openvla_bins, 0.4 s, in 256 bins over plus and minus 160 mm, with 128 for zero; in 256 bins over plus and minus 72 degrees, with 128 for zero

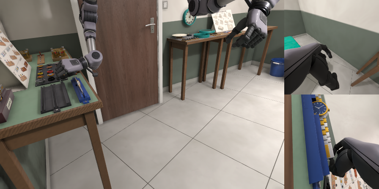R -427 -78 845, -80 58 13, -19 -4 -98, 0, tips 15 40 108, 21 49 109, 5 45 64, -12 42 57, -28 40 52. L 301 -166 573, -58 67 46, 5 -53 84, 32, tips 15 -14 109, 24 -79 111, 5 -43 74, -11 -40 66, -27 -38 59. Base. Camera 1197, -6 -88 -47

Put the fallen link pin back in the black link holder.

129 132 130 128 128 128 1 128 128 128 128 128 128 128 128 128 128 128 128 128 128 128 128 128 128 128 128 128 86 128 128 128 128 128 128 128 128 128 128 128 128 128 128 128 128 128 128
